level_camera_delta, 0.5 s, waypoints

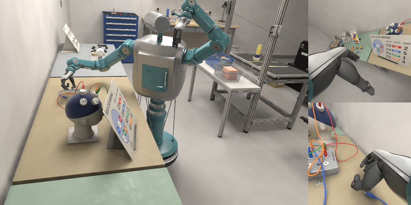R -529 706 1518, 32 87 -36, -53 -15 -84, 17, tips 17 24 106, 17 69 107, 7 43 74. L 151 280 1319, 0 100 0, 31 0 95, 96, tips 15 12 123, 21 -106 124, 4 -106 125. Base. Camera 793, 4 45 89, 100 -8 0

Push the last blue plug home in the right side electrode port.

R435535570499491465500t500500500i501500500m500500500 L500500500 B500500500
